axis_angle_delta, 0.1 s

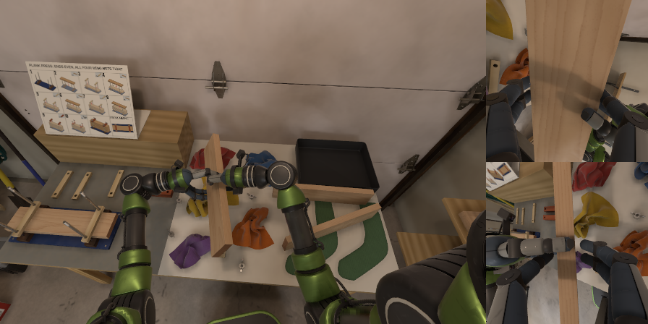R 525 -16 326, 42 45 -79, 0 -87 -50, 40, tips 0 -29 146, 12 28 147, -12 28 146. L 541 6 299, 0 -86 -51, 2 -51 86, 93, tips 0 54 145, 12 -56 147, -12 -56 147. Base. Camera 108 -14 977, 60 -11 -79, -18 -98 0

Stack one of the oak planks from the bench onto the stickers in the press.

right position: -0.2 -0.1 0.2; gripper: 4.0; thumb: 0.0 0.0 0.0; index: 0.0 -0.1 0.0; middle: 0.0 0.0 0.0
left position: 0.0 0.1 0.2; rotation: -0.85 0.52 0.08 0.1; gripper: 7.9; thumb: 0.0 -3.8 -0.5; index: 0.0 3.4 -0.2; middle: 0.0 3.4 -0.2
